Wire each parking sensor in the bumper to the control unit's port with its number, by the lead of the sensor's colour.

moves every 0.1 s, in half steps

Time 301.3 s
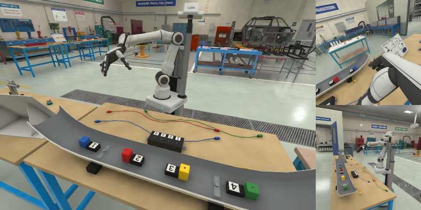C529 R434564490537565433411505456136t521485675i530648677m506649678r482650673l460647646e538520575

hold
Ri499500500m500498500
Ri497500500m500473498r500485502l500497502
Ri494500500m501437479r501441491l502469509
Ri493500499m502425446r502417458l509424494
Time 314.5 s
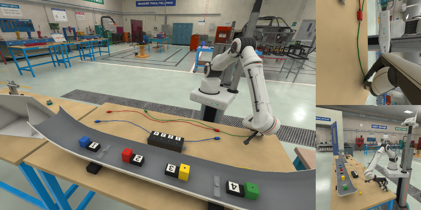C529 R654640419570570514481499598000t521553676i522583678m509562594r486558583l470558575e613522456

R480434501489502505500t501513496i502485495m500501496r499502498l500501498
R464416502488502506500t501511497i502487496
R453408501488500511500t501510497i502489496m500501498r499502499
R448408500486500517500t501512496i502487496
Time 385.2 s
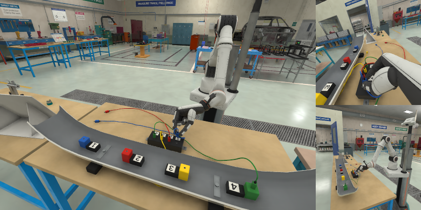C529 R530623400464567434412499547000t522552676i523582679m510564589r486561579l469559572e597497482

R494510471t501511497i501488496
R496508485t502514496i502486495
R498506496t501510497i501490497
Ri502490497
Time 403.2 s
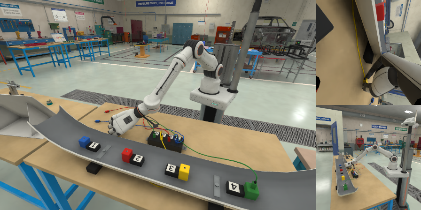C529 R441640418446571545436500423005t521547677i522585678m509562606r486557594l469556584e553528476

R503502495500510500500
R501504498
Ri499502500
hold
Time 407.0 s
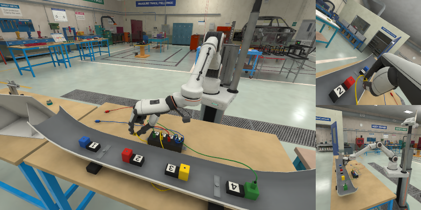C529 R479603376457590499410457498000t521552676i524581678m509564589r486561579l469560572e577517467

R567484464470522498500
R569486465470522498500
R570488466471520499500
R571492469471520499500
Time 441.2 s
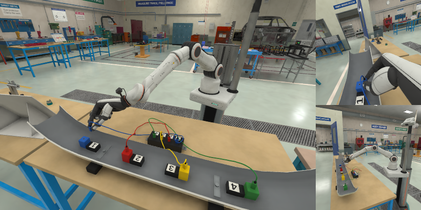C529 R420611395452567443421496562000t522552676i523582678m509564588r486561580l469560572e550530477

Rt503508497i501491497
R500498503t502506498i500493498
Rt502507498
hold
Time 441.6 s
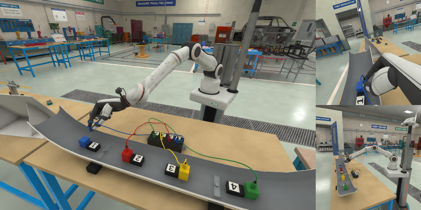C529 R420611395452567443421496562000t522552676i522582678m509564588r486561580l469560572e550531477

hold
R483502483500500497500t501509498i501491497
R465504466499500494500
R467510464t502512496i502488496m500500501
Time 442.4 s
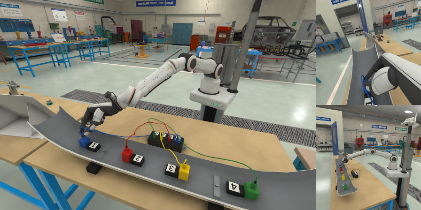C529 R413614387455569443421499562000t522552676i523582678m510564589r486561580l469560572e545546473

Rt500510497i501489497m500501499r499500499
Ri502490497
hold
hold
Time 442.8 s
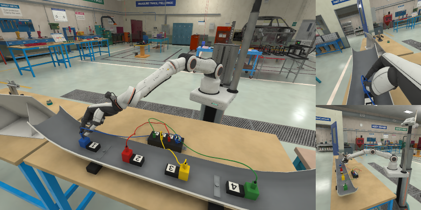C529 R413614387455568443421499562000t521552676i523582678m510565588r485561579l469560572e545547473

R503500502
R503502502
R502504501
R502508501
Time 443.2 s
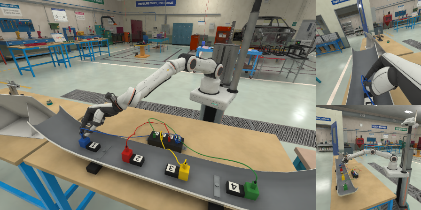C529 R413615387454568443421499562000t521552676i523582678m510565588r485561579l469560572e545547473

R503512502
R504516501
R504522501t501512497i501487496m500499501
R504526501t502515496i502485495
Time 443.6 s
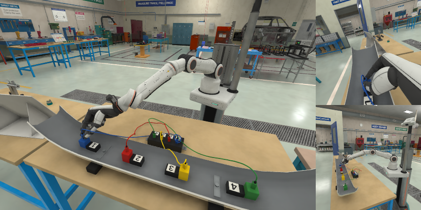C529 R413618387454568443421499562000t522552676i523582678m510564589r485561579l469560572e545548472

R506530499t502517495i503483494
R504524498t500519493i503480492
R504532498t500521492i503477491
R505538496
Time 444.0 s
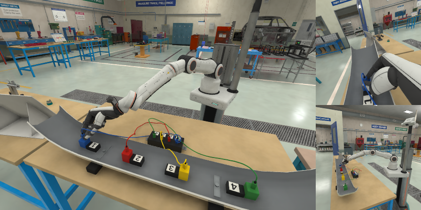C529 R413619387453567442422499562000t524553676i523582678m510564589r485561579l469560572e544549472

R507540497t500522492
R506536499
R503516500
R499494502
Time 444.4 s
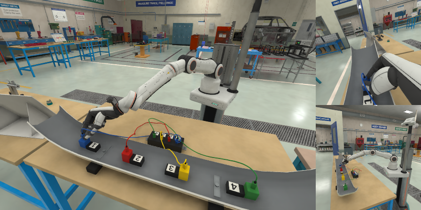C529 R413619387454568443421499562000t524553676i522582678m510564589r485561579l469560572e544549472

R499490502
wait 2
Rt501515495i503483494
Rt501512496i502486495m500501499
Rt500506498i501493498
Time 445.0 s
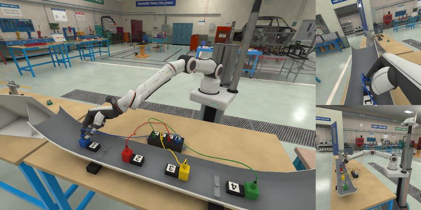C529 R413619387455569443421499562000t522553676i522582678m510564589r485561579l469560572e544549472

R502496501t500501500i500499500m500499500l500500501
R503498502t501500500i500501500m500499501l500500501
R503500502t501500500i500501500l501500500
R500496500t501499499i500502499l501500500
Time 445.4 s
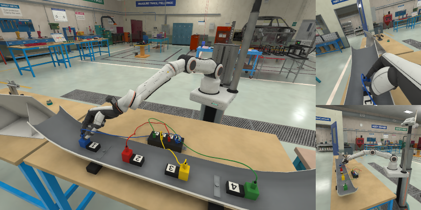C529 R413618387454568443421499562002t522551677i522584678m510564589r485561579l468560573e544549472

R496484499t500499499
R496480499
R499486502
Ri500500501
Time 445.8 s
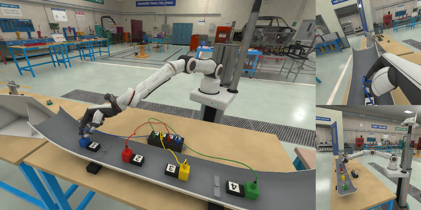C529 R412616387455569443421499562004t522549676i522585677m510564589r485561579l468560572e544549472

hold
Ri500499500
hold
Rt499498501i500494500m499498516r501496515l502496512
Ri500496500
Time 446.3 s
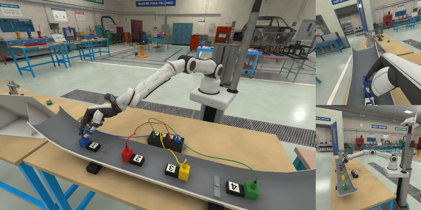C529 R412616387454568443421499562003t522548676i522583679m509561599r486557588l470556580e544549472

Ri500495500l501498509
Rt500502500
Rt501511497i502489497m500500499r500500498l500500499
Rt502521494i504480493m500500495r500500496l501500496
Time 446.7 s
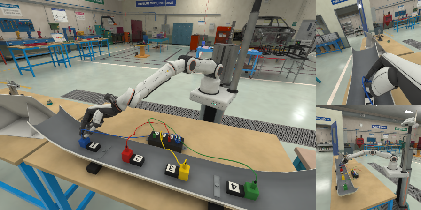C529 R412616387454568443421499562000t522549676i523579678m509562604r486557593l470556584e544549472

Rt502526491i504475490r500500496
Rm500500495r500500496l501501496
Ri505475490m500500496r500500496l501501496
Rm500500496r500500496
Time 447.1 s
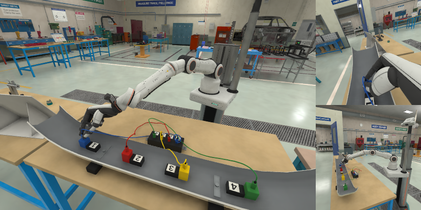C529 R412616387455569443421499562000t521550676i525579678m509562598r486557587l471557578e544549472

Rm500500496r500501496l500501497
R500496503m500500496r500501496l500501497
Rm500500496r499501496l500501497
R500498503m500501496r499501497l500501497
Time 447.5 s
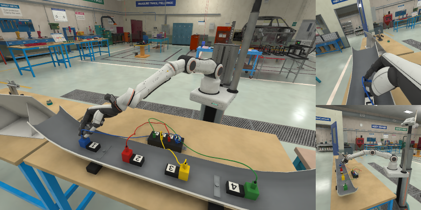C529 R412616387455569443421499562000t522550676i527579679m509562592r486558582l470558574e544549472

R503504502
R503510502t503524491i500475489m500502498r500502498l500501499
R503514502
R503520502
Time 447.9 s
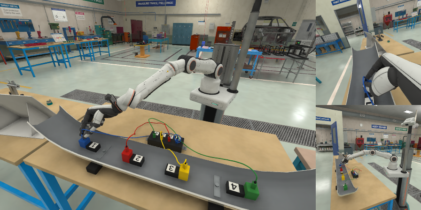C529 R412616387454568443421499562000t522550676i523579678m509564590r486560580l469559573e544549472

R506526502t503525492m500500499r499502499
R507528500
R507532500
R507538500
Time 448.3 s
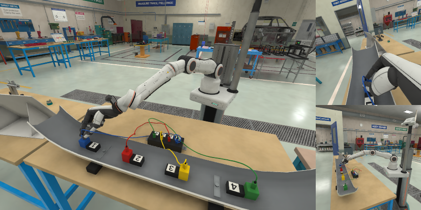C529 R412617387453567442421499562000t523551676i523579678m509564589r485561580l469559573e544550472

R510544500
R508544499
R508538499
R506518499
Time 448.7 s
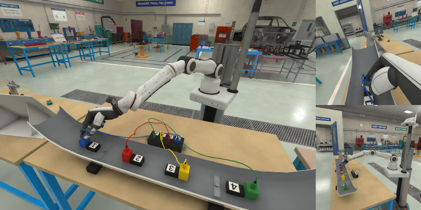C529 R412619387453567442421498562000t525552676i523580679m509564589r485561580l469559573e544551472

R502494501
R500484503
R502484501
hold
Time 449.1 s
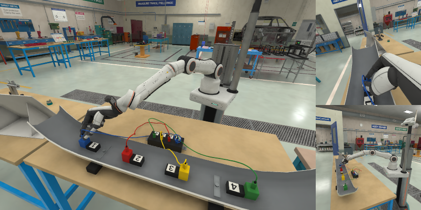C529 R412618387455569443421499562000t523551677i523580678m509564589r485561580l469559573e544550472

hold
hold
R503494502t503525491
R502502504
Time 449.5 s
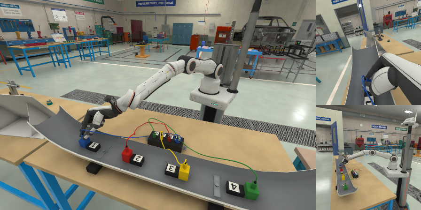C529 R412618387455568443421499562000t523551677i523580678m509564589r485561580l469559573e544550472

hold
hold
R503500502
hold
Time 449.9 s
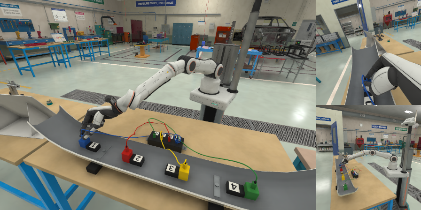C529 R412618387454568443421499562000t524551677i523580678m509564589r485561580l469559573e544550472

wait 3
R503500502
R503502502
hold
hold
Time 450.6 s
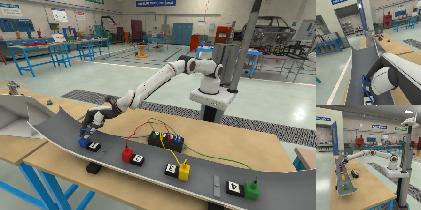C529 R412618387454568443421499562000t524551677i523580678m509564589r485561580l469559573e544550472

R503508502
R504516501
R506520502
R507524500
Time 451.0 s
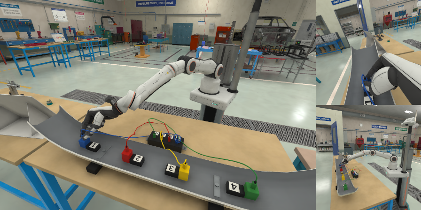C529 R412619387454568443421499562000t525551677i523580678m509564589r485561580l469559573e544550472

R507526500
R506526499
R504520501t499524491
R504512501
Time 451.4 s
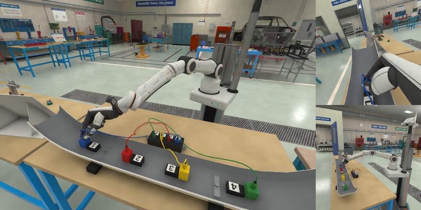C529 R412619387454567443421499562000t526551676i523580678m509564589r485561580l469559573e544551472

R503506502
R503502502
R503502502
hold
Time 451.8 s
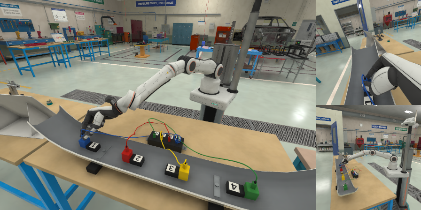C529 R412619387454568443421499562000t525551676i523580678m509564589r485561580l469559573e544550472

hold
Rt499513496i502487495
Rt501500500i500499500
Rt500499500i500501500
Rt500499500i500501500
Rt500498500i500501500
Rt499498500i499502500
R502500501t498492499i498510499m500498506r500497504l501498503
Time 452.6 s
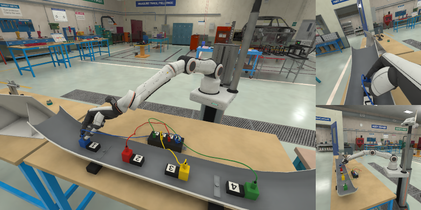C529 R412619387454568443421499562005t525547677i522582678m509564589r485561580l469559573e544550472

Rt497487500i498518499m500499506r501495505l501496505
Rt497484500i498525498m500499511r500498508l501498507
Rt498483500i500520499m500500506r500499505l500499505
Rt499483500i501514500m500501505r500499504
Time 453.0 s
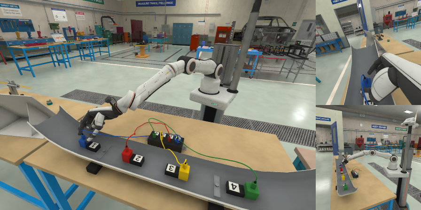C529 R412619387455568443421499562033t522530677i521607677m509562600r486557588l469556580e544550472

Rt499482500i500512501m500500505r500500503l501500502
Rt500481500i500513501r500500503l501500502
Rt500486500m500499503r500500503l501500502
Rt500491499r500500503l500500503
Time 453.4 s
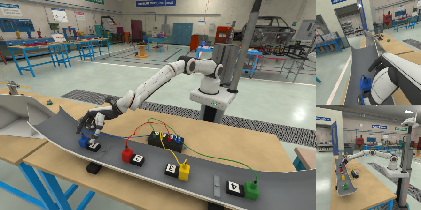C529 R412619387455568443421499562065t521506677i521623678m509562605r486556592l470556583e544550472

hold
hold
Rt500500501
R509486509t500501500
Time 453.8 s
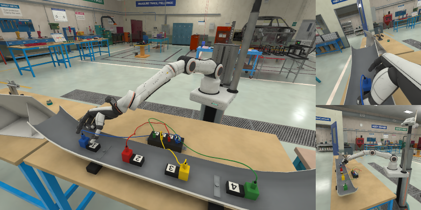C529 R412619387455569443421499562067t521504676i521624678m509562605r486557594l469556585e544550472

R519468521t500502500
R531444536t500503500
R541428549
R541414549t500502500
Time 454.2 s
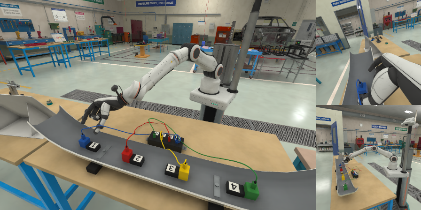C529 R419606395454568443421499562064t521508676i521624678m509562605r486557594l469556585e549532477

R536406540500500500500
R530402531499500502500t500501500
R525396523497500505500
R522402518495500507500
